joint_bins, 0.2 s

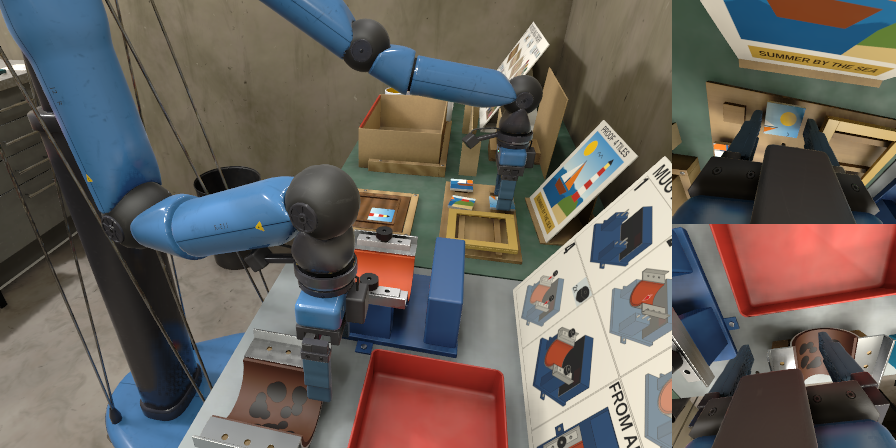R joints 17 3 111 0 -114 -17, 423 -321 76, 0 0 -100, 0 -100 0, 94. L joints 2 48 33 1 -81 -2, 681 231 36, 0 -1 -100, -1 -100 1, 60. Torso joints 699. Base. Camera 531 -711 521, -20 83 -52, 98 22 -3

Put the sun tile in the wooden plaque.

128 128 128 128 128 128 255 128 131 121 127 132 129 164 128 128 128 128
